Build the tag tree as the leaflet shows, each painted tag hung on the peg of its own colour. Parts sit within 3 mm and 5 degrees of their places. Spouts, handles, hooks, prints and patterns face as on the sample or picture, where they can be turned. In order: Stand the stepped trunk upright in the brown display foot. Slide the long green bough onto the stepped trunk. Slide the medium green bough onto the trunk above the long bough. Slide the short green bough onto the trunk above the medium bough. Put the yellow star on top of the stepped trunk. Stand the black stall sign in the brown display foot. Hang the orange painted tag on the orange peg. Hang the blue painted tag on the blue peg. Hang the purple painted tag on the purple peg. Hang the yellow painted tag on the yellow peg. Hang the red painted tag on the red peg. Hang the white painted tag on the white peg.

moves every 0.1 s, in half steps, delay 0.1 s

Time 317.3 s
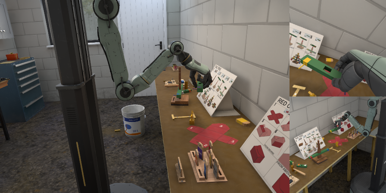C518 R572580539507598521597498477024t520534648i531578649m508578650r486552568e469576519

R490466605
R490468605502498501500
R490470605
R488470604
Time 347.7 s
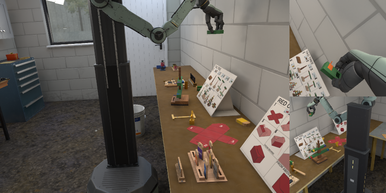C518 R615511610510598481593497537025t519534648i530577650m509578649r486552567e519513602

B559500499
B557500499
B553500500
B549500500
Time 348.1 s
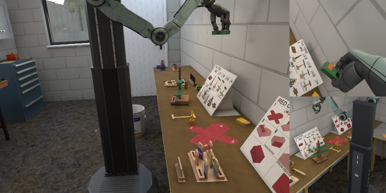C518 R615511584510598481593497537025t520534648i530577650m509578649r486552567e520513576

B545500500
B541500500
B536500500
B530500499
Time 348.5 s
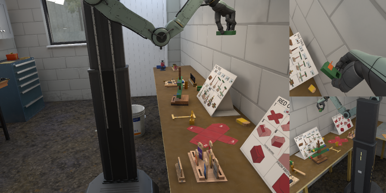C518 R615511565510598481593497537025t520534648i530577650m509578649r486552567e520513556

B525500499
B519500500
B513500500
B507500500
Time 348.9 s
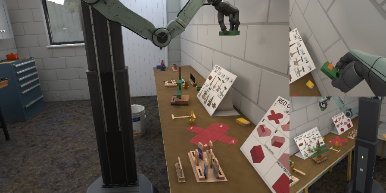C518 R615511554510598481593497537025t520534648i530577650m509578649r486552567e520513544

B503500502
B500500508
B499500516
B500500525
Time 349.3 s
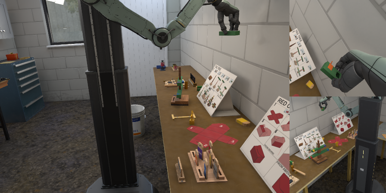C518 R615511556511598481592497538025t520534648i530577650m509578649r486552567e520513543

R500500503 B500500533
B500500541
R499498502 B500500547
R498498503 B500500553
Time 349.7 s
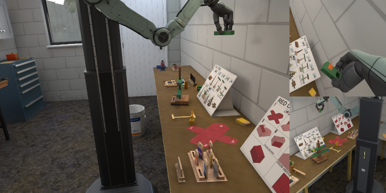C518 R614511576513598482588497548025t520534648i530577650m509578649r486552567e521513551

B500500557
B500500561
B500500564
R499500502t503534487i498481493 B500500565
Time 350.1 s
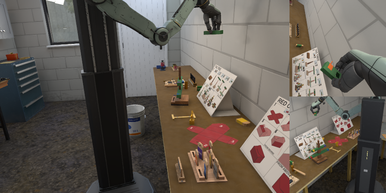C518 R607511607516598485578497563025t520534648i530577650m509578649r486552567e520513566

B500500565
R500498500500498500500 B500500564
R498498499 B500500562
R498498499500500500500 B500500559
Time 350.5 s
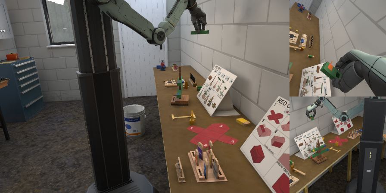C518 R593511640518598488563498577024t519534648i530577650m509578649r486552567e516513582

B500500554
R500498497 B500500548
B500500542
B500500535
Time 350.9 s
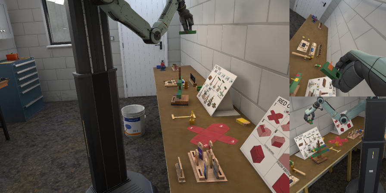C518 R577511664520598491550498586024t519534648i530577650m509578649r486552567e510513595

R501500498 B500500527
B500500518
R502500497 B500500509
hold
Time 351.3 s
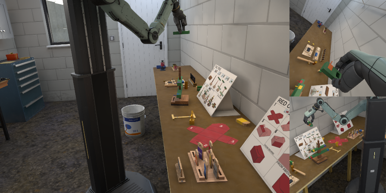C518 R569511674521598492544498590024t519534648i530577650m509578649r486552567e506513601

hold
hold
R498498499
hold
hold
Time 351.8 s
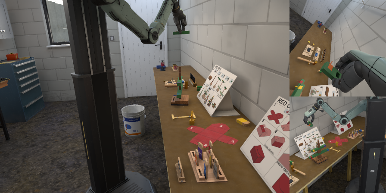C518 R569511674521598493544498590024t519534648i530577650m509578649r486552567e506513601

R500502497500496500500
R501504496500492500500
R501508491500486500500
R502512487500478500500
